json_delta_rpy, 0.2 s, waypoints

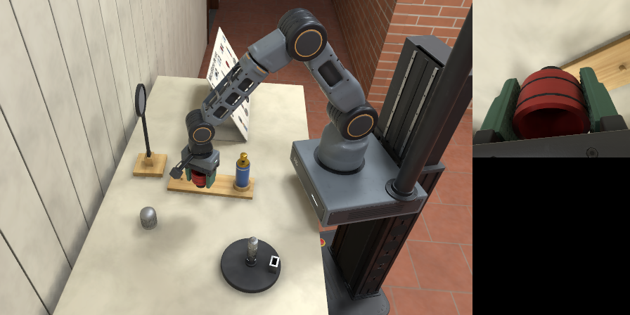R 498 7 948, 1 0 -100, 79 -61 1, 54. Base. Camera 596 815 1753, -18 -73 -66, -98 21 4

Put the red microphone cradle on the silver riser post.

{"arm": {"position": {"x": -19.0, "y": 47.3, "z": 12.9}, "rotation": {"roll": 0.3, "pitch": 0.6, "yaw": 7.0}, "grip": 0.46}, "base": {"forward": 0.1, "left": 0.0, "turn_left": 0.0}}
